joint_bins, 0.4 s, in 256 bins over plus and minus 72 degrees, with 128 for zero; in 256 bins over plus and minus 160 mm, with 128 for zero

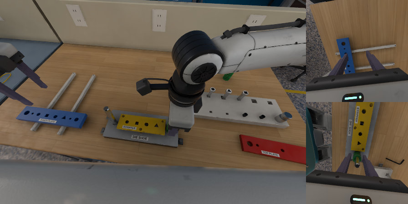R joints 95 25 -91 127 95 -89 17, 299 -57 71, 0 0 -100, 99 -10 0, 46. L joints 125 81 -122 102 -84 91 -76, 401 461 88, 0 0 -100, 99 -10 0, 73. Torso joints 336. Camera 141 3 442, 56 2 -83, 4 -100 0

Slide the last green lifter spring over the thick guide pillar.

136 128 138 125 141 121 127 91 128 128 128 128 128 128 128 145 128
